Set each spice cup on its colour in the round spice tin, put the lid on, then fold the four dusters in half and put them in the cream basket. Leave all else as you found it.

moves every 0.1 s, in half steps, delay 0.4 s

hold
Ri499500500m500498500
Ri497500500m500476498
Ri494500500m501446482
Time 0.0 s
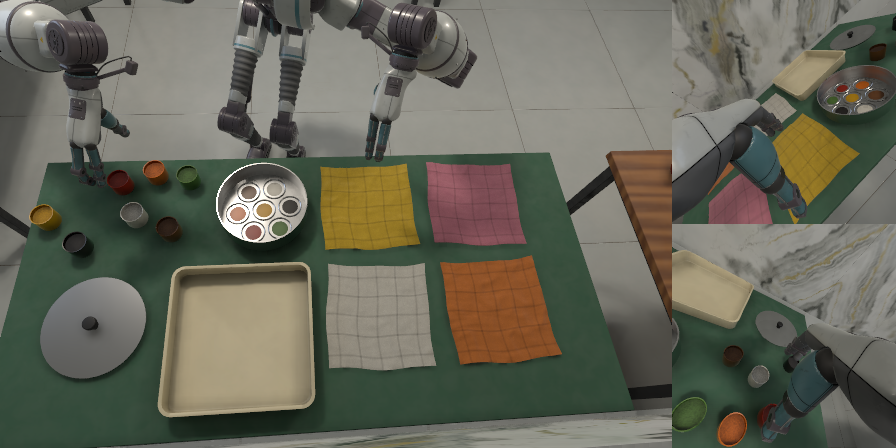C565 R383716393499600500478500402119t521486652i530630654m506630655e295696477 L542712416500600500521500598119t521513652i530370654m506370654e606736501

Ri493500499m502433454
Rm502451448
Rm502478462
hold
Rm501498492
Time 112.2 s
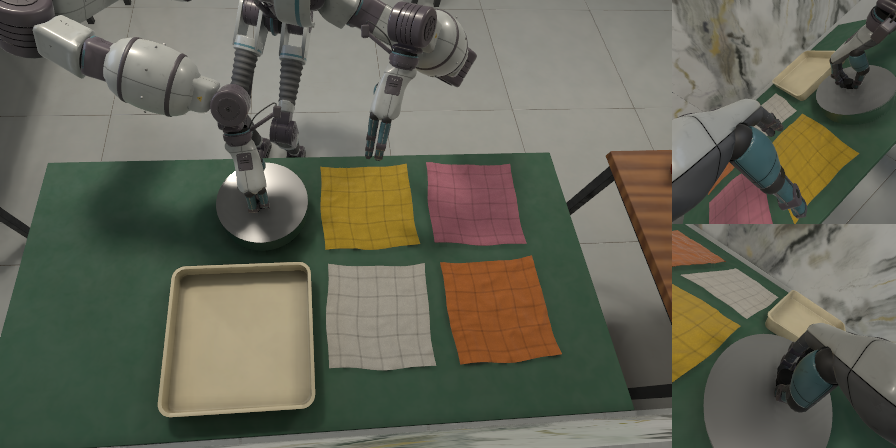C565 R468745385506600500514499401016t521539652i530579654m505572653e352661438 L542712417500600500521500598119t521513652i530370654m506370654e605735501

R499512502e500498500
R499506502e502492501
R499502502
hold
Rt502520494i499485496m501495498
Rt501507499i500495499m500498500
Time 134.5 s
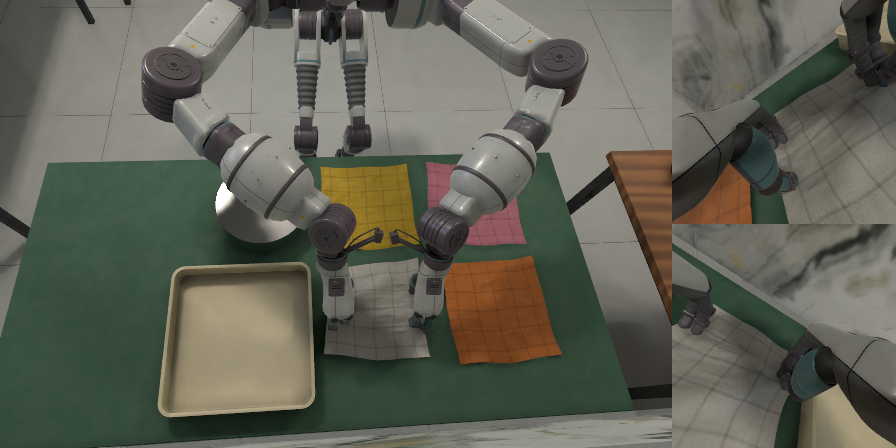C565 R519754314500600502501502400000t520558650i529568653m506567651e429671408 L567759318500600505496495600055t521480653i530404654m505404654e637673430

Lt502475494i500517497m500509498
Lt501479495i500518497m500509498
Lt499510502i500496501m500499501
Lt498514504i500494502m500497502
L499506502t499517504i500492502m500497502
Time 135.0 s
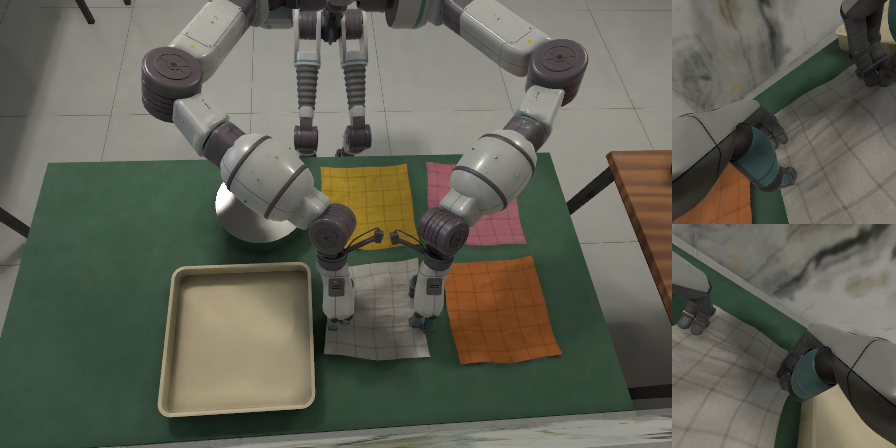C565 R519754314500600502501502400000t520558650i529568653m506567651e429671408 L568759318500600505496495600041t522468652i530407654m506408654e637673430

Lt500505501i500497501m500499501
Li500498501m500502501
Lt500497500i500498501m500501501
Li500500501m500503501
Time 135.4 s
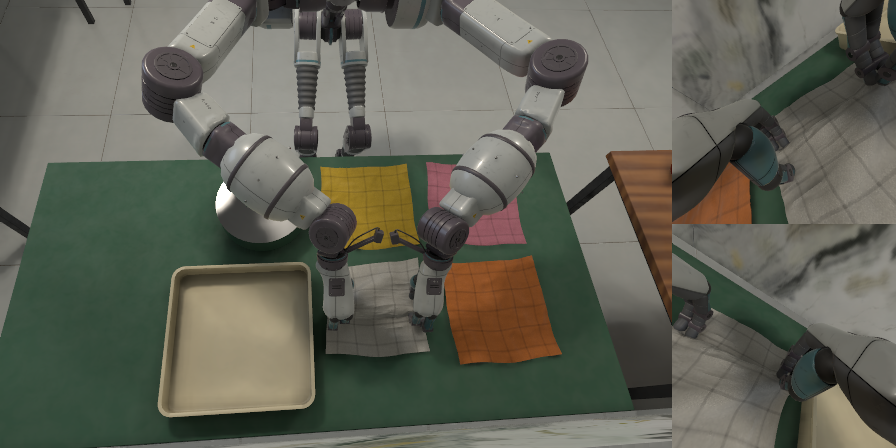C565 R519753314500600502501502400000t520558650i529568653m506567651e429671408 L568759319500600505496495600035t521468653i530415654m506411654e637674430

Lt500493499m500501500
Lt501487497i500505499m500504499
Lt501481495i500510497m501506498
Lt502481495i500512497m501508498
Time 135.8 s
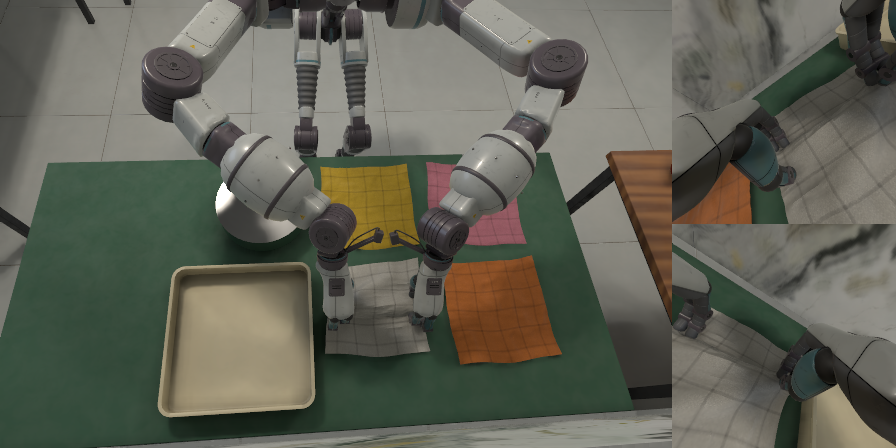C565 R519754314500600502501502400000t520558650i529568653m506567651e429671408 L568759318500600505496494600035t522470653i530416654m505413654e637673430

Lt501484495i500513496m500507498
Lt501488496i500511497m500506499
Lt501491497i500509498m500505499
Lt501490497i500510498m500505500
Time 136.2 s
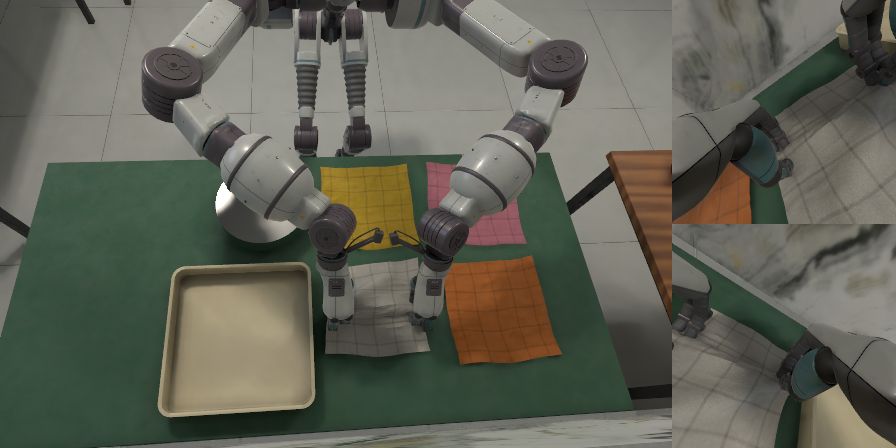C565 R519754314500600502501502400000t520558650i529568653m506567651e429671408 L568760318500600505496495600015t523454650i530421653m506418653e637674429

Lt501489496i500511497
Lt501488495i499513496m500504499
Lt501487495m500504499
Lt501486495i499514496m500504499
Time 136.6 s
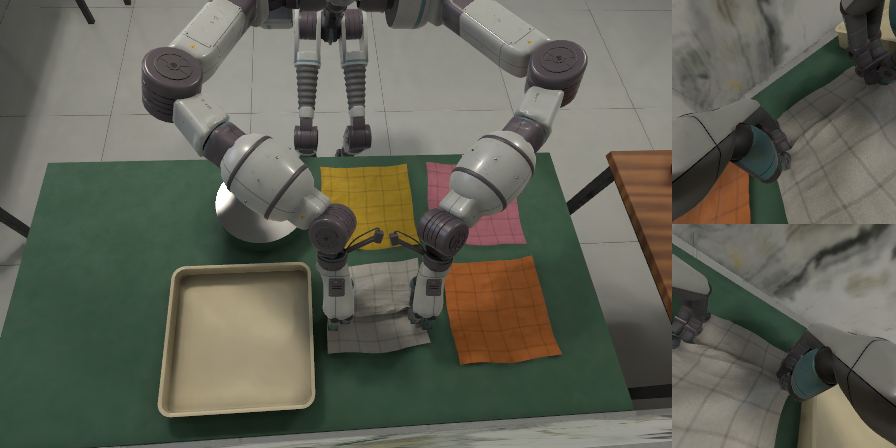C565 R519754314500600502501502400000t520558650i529568653m506567651e429671408 L568760318500600506496494600000t524446648i530427652m506425652e637674429

Lt501485494i500515495m500504499
hold
Lt501484493i500516494m500504499
hold
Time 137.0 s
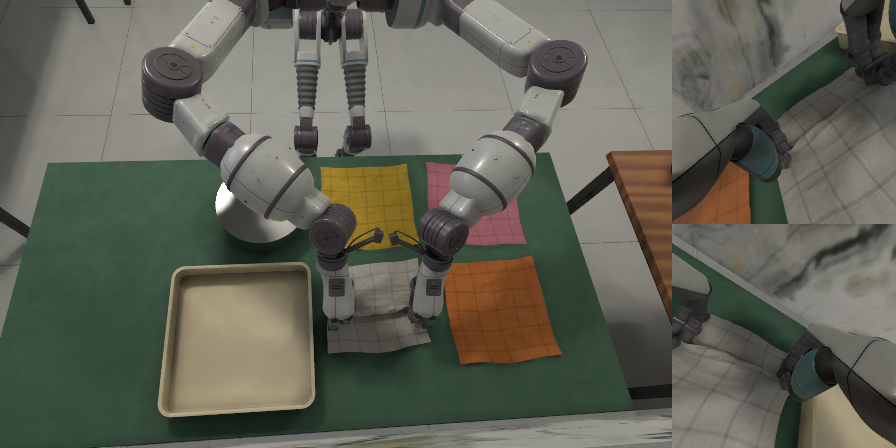C565 R519754314500600502501502400000t520558650i529568653m506567651e429671408 L567760318500600506496494600000t523446649i529427653m506428652e637674429

hold
Lt501483493m501504499
hold
Li499517494
Lt501483493
Lm500504498
Lt501482493
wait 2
L502504501t502482492i500518493m500505498
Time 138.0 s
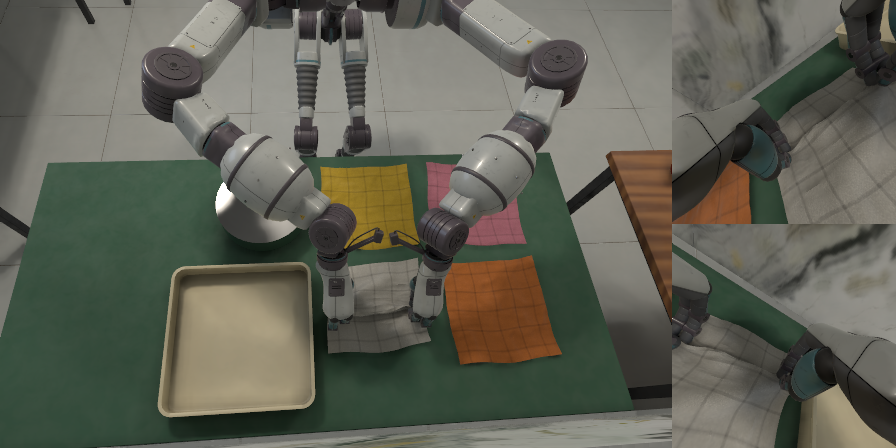C565 R519754314500600502501502400000t520558650i529568653m506567651e429671408 L567759318500600506496494600000t523446650i529427654m506431652e637674429

R501500498500498500500 L503498502500500500500
L504490501
R500498500 L504480501498500499500
R500494503500498500500 L503470502t502481492
R500488503 L505466504497498500500i500519493
R499480504 L505460504497498500500
R499472504500498500500 L505456504
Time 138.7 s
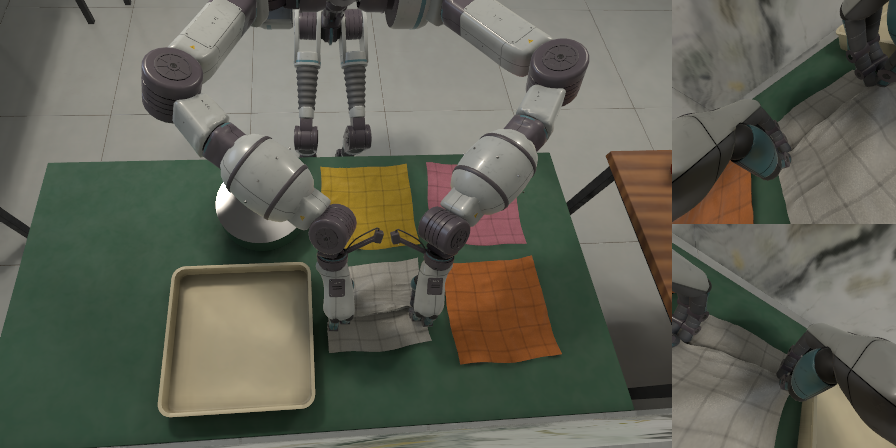C565 R519754314500600502502502400000t520558650i529568653m506567651e429671408 L568758319500600506496494600000t523446650i529427654m506431652e637673430

R498460506 L502452507m500505498
R497452508498498499500e491472508 L501448508498500499500e510480513
R500446510 L501446508e509482512
R500446510 L502446507i500519493
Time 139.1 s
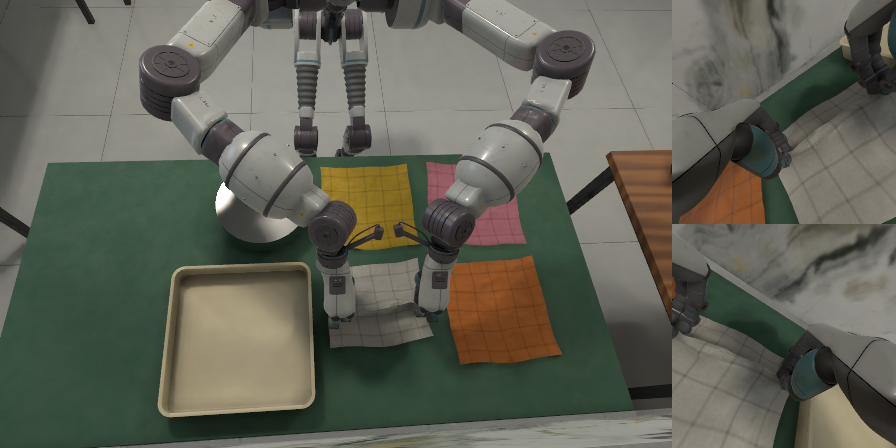C565 R519750315500600502503502400000t520558650i529568653m506567651e428670408 L569750319500600504495496600000t523446650i529428654m506431652e639669432

R500446510499498502500 L502444507
R498448509 L501448508500498500500
R498446509 L501446508497498500500t501480491i499519492m501505498
R498448509e494472511 L501446508
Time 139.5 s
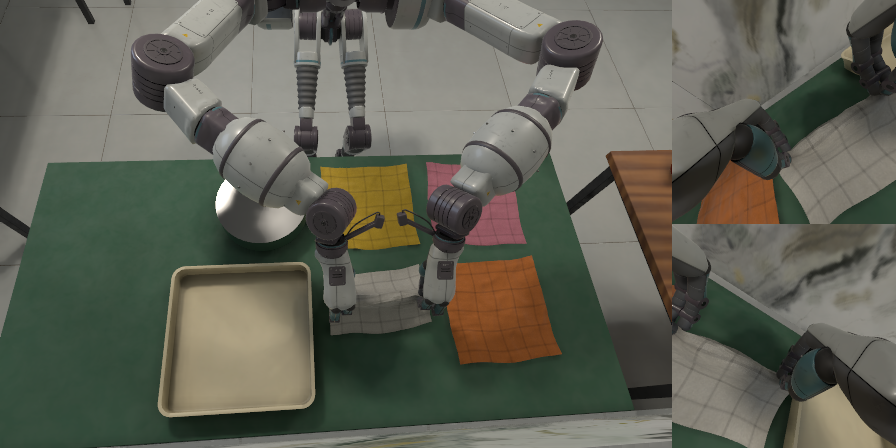C565 R519740316501600501504501400000t520558650i529568653m506567651e426665410 L569739321500600503495497600000t523446650i529428654m506431652e641665434

R500448510500498500500e494472511 L502444507
R501446508e494474511 L502448507500500500500m500505498
R500452507500498500500e496478509 L501452506
R500458507t502493503i501500501m500503503e497482508 L501458506
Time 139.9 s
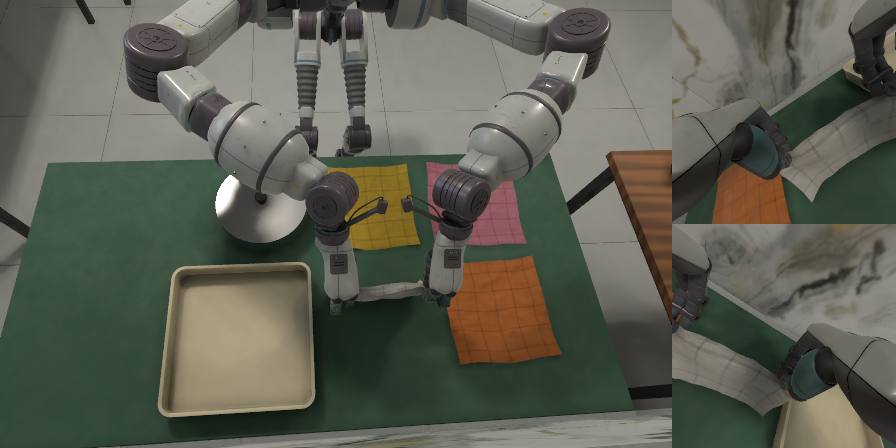C565 R519728318500600500505500400000t520558650i529568653m506567651e424660412 L569727322500600501494499600000t523446651i529428654m506432652e642659437

R499472504i501498501m500501503e498486506 L499468504t502479491
R500482503m500500503 L499480502498500499500
Rt501498502i500495500m500497501 L500492500
R500500500t501499501i500498500m499500500
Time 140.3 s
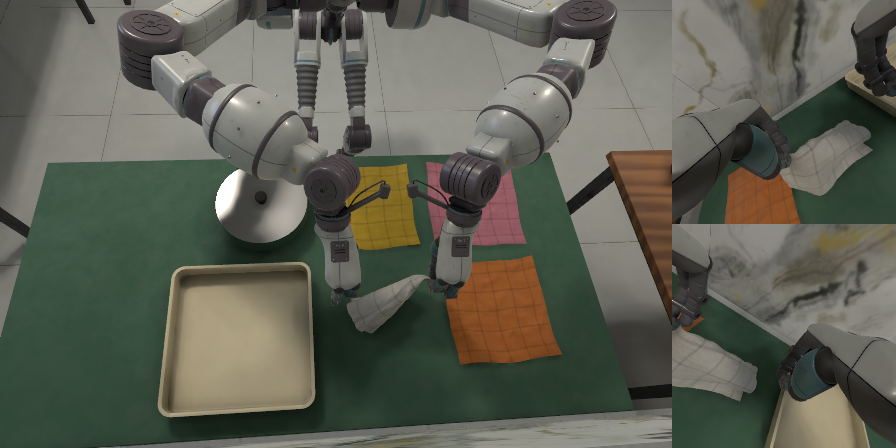C565 R519717320500600500507500400000t520558650i529568654m506567651e423655414 L570716324500600501494499600000t523446651i529428654m506432652e642654439

Rt502511496i499491497m500496498
R500500500t503518493i499487495m500494497
Rt503519493i499486494m501493497
Rt502510497i500491497m500498500
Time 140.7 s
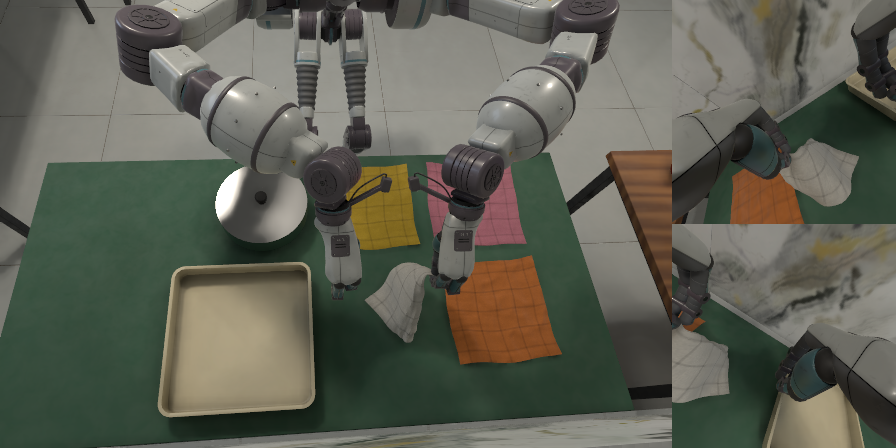C565 R519714321500600500507500400000t521551653i530567655m506567655e423652415 L570712324501600500494500600000t523446651i529428654m506432653e642652440

Rt501502500i500497499m500501501
Rt501499500i500498500m500502501
Ri500498499m500501500
hold
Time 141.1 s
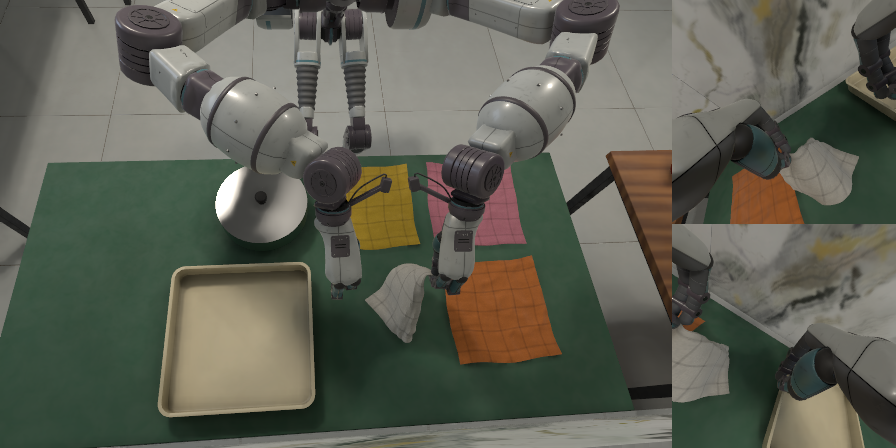C565 R519714321500600500507500400000t520554652i530565655m506564653e423652415 L570713324501600500494500600000t523446651i529428654m506432653e642652440

Rt501502499
hold
hold
hold
hold
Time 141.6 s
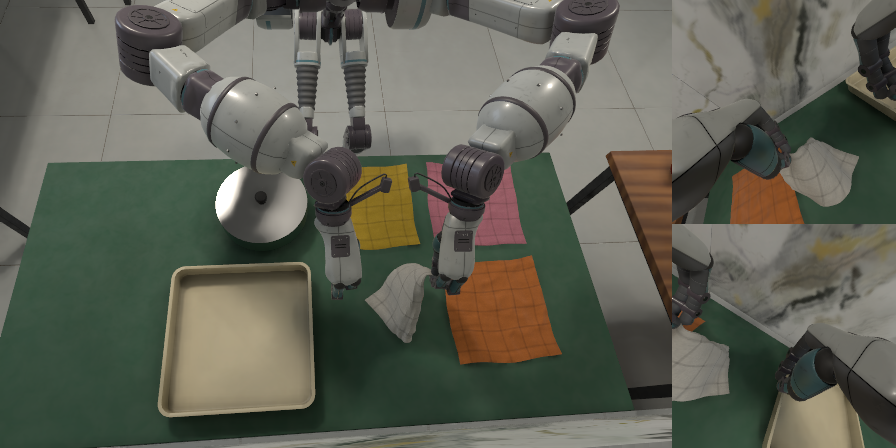C565 R519714321500600500507500400000t520552653i531566655m506566654e423652415 L570713324501600500494500600000t523446651i529428654m506432653e642652440

L500496500
L500490500
L500480500
L500474500
L500466500
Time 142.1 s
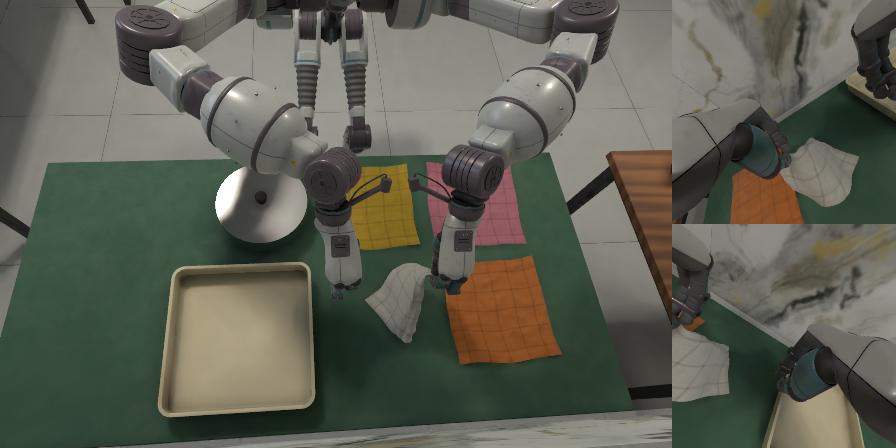C565 R519714321500600500507500400000t520552652i531566655m506566654e423652415 L570713324501600500494500600000t523446651i529428654m506432653e642652440

L500462500
L500462500
L500462500
L502462501
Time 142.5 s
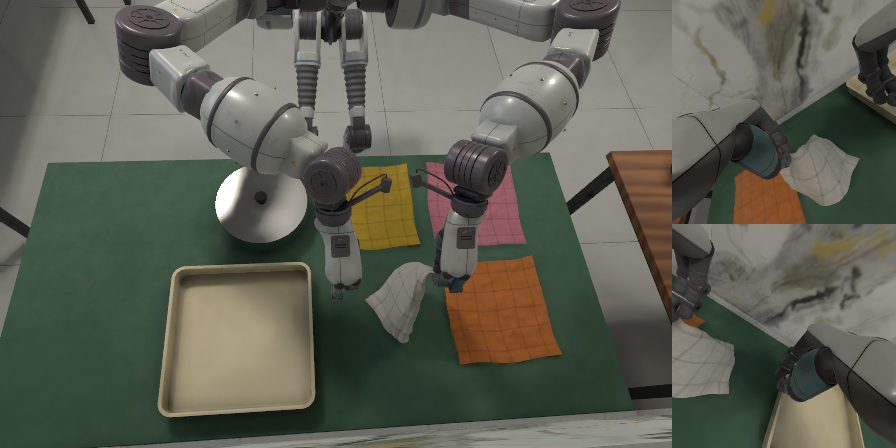C565 R519714321500600500507500400000t520552652i531566655m506566654e423652415 L570708324501600500494500600000t523446651i529428654m506432653e642650441

L502460501
L501462498e498492503
L500462500e496494499
L500466500
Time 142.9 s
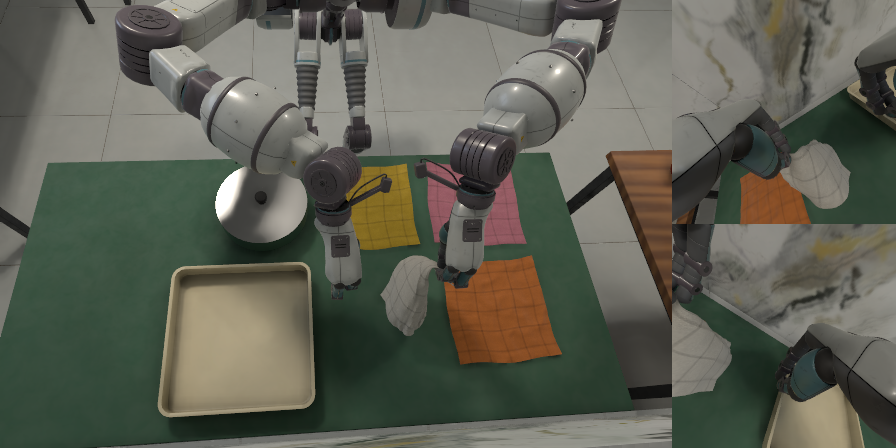C565 R519714321500600500507500400000t520552652i531566655m506566654e423652415 L570700324500600500494500600000t523446651i529428654m506432653e641647441

L500470500
L500478500
L500488500
L500496500499500502500
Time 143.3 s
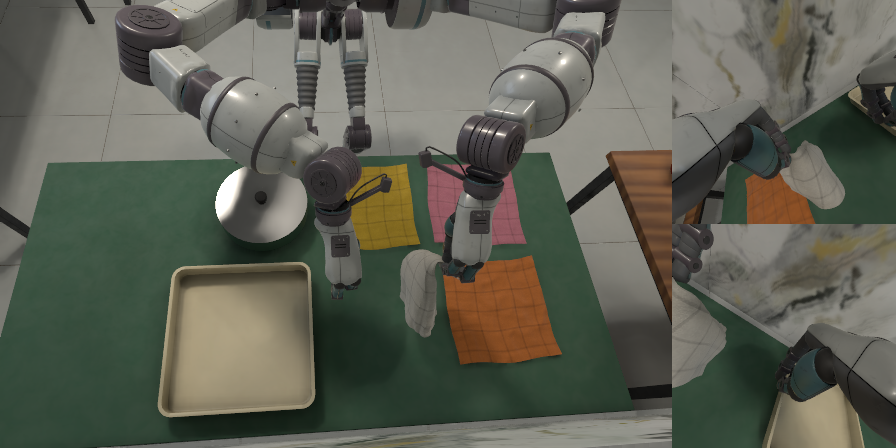C565 R519714321500600500507500400000t520552652i531566655m506566654e423652415 L570692325500600500494500600000t523446651i529428654m506432653e640644442

hold
hold
hold
L500500500
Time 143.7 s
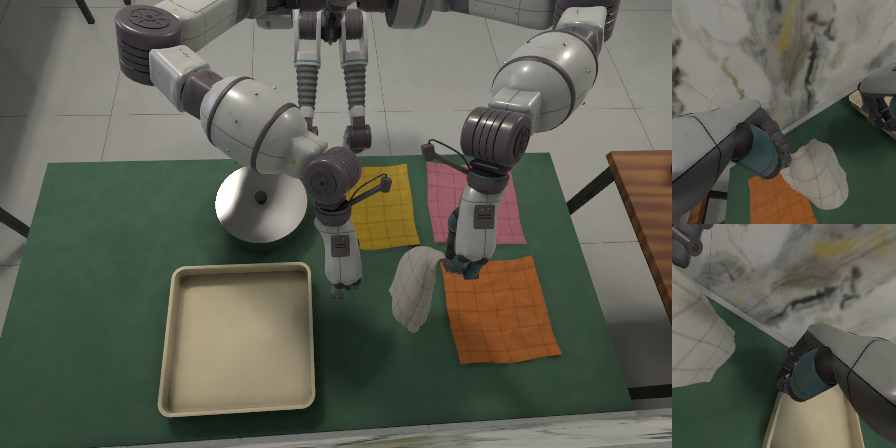C565 R519714321500600500507500400000t520552652i531566655m506566654e423652415 L570687325500600500494500600000t523446651i529428654m506432653e639642442

hold
hold
hold
hold
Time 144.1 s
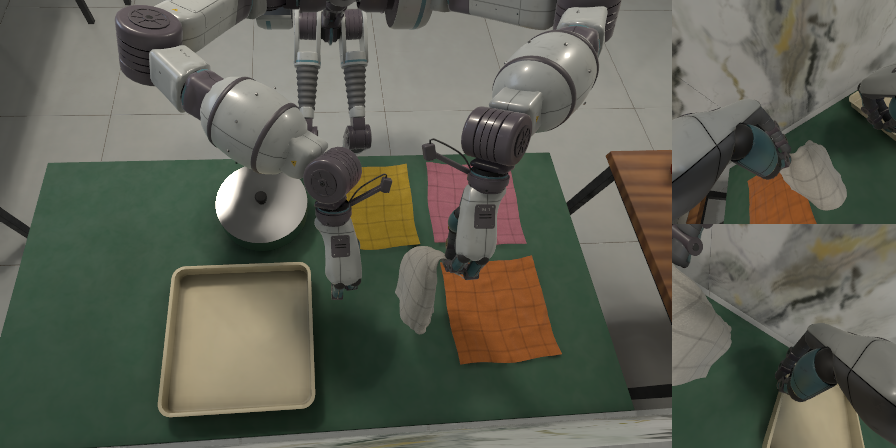C565 R519714321500600500507500400000t520552652i531566655m506566654e423652415 L570687324500600500494500600000t523446651i529428654m506432653e640643443

hold
hold
hold
hold
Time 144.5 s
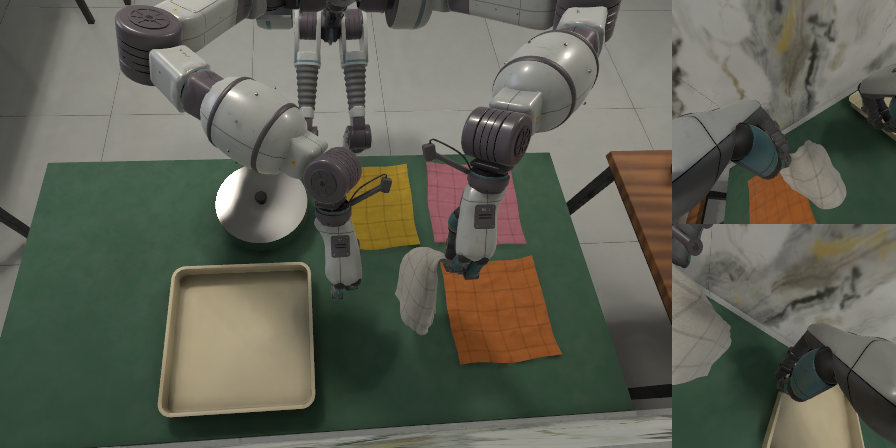C565 R519714321500600500507500400000t520552652i531566655m506566654e423652415 L570687324500600500494500600000t523446651i529428654m506432653e640643443

hold
hold
hold
hold
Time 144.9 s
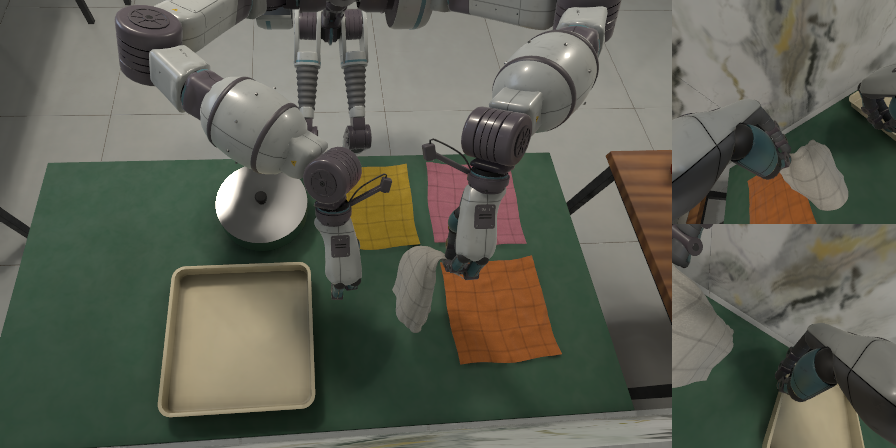C565 R519714321500600500507500400000t520552652i531566655m506566654e423652415 L570687324500600500494500600000t523446651i529428654m506432653e640643443

hold
hold
hold
hold
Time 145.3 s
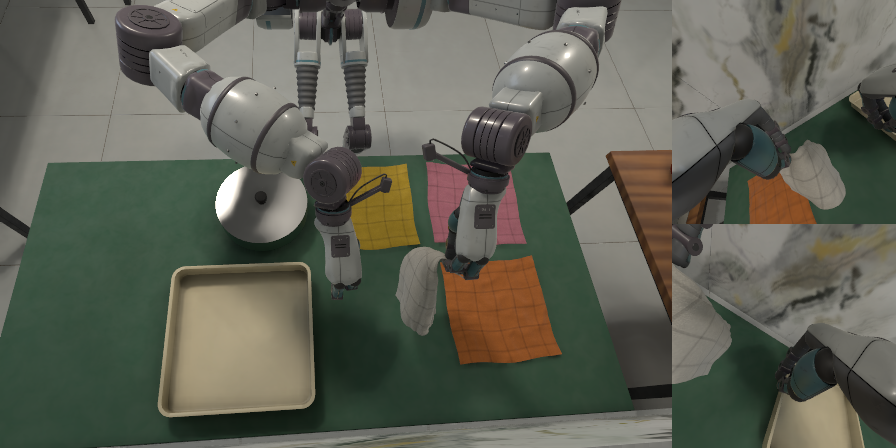C565 R519714321500600500507500400000t520552652i531566655m506566654e423652415 L570687324500600500494500600000t523446651i529428654m506432653e640643443

hold
hold
hold
hold
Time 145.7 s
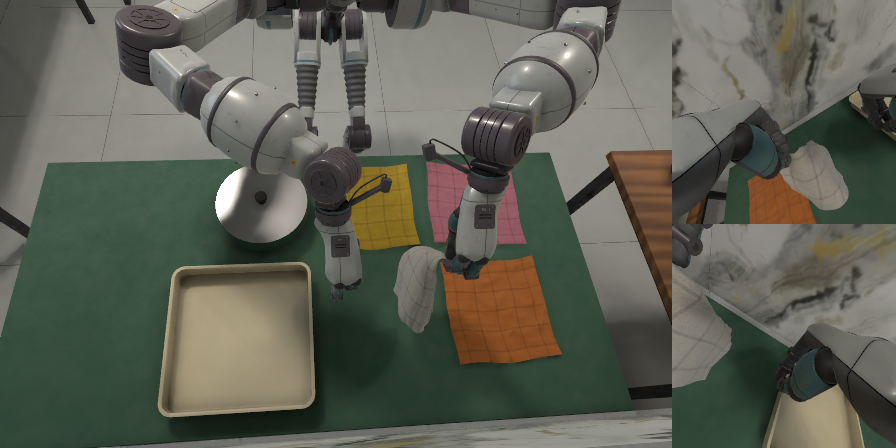C565 R519714321500600500507500400000t520552652i531566655m506566654e423652415 L570687324500600500494500600000t523446651i529428654m506432653e640643443

hold
hold
hold
hold
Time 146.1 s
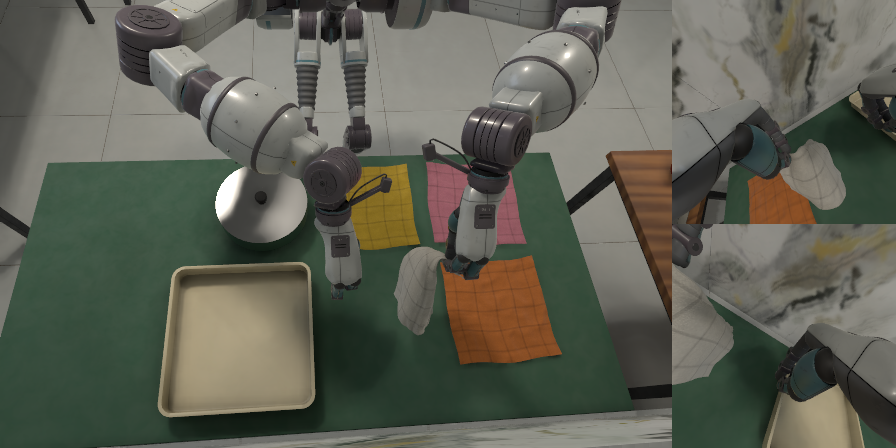C565 R519714321500600500507500400000t520552652i531566655m506566654e423652415 L570687324500600500494500600000t523446651i529428654m506432653e640643443

hold
hold
hold
hold
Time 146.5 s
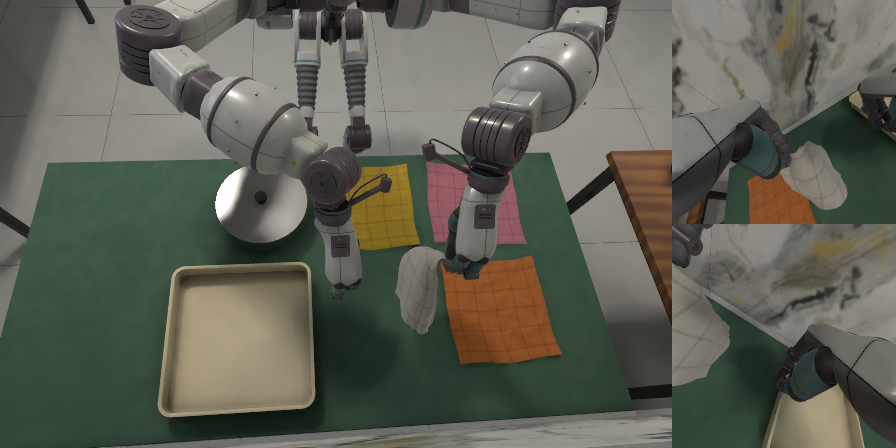C565 R519714321500600500507500400000t520552652i531566655m506566654e423652415 L570687324500600500494500600000t523446651i529428654m506432653e640643443

hold
hold
B500499500
B502495500
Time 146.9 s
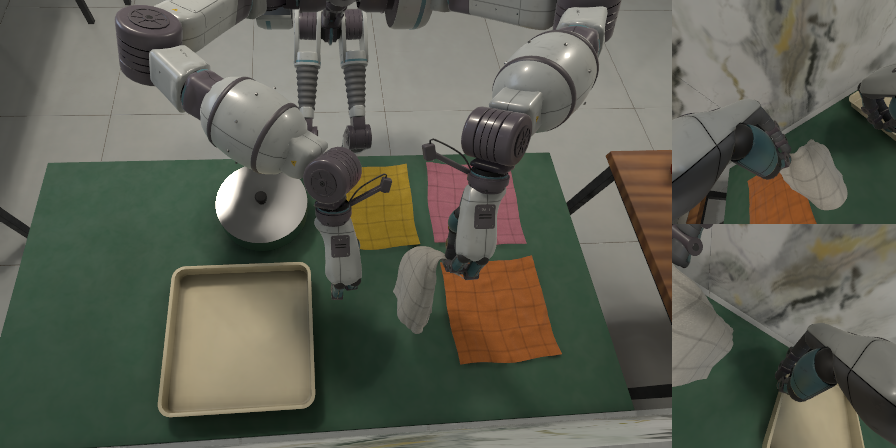C565 R519714321500600500507500400000t520552652i531566655m506566654e423652415 L570687324500600500494500600000t523446651i529428654m506432653e640643443

B505489500
L497500498 B507482500
B509476500
B511472500
B512468500
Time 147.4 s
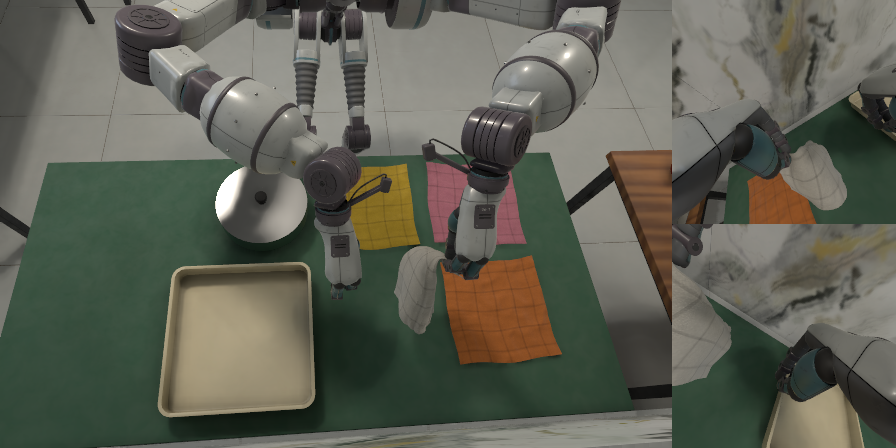C565 R518714320500600500507500400000t520552652i531566655m506566654e422652415 L570687324500600500494500600000t523446651i529428654m506432653e639643442

B512466500
B513465500
B513466500
Ri499497499 B513467500
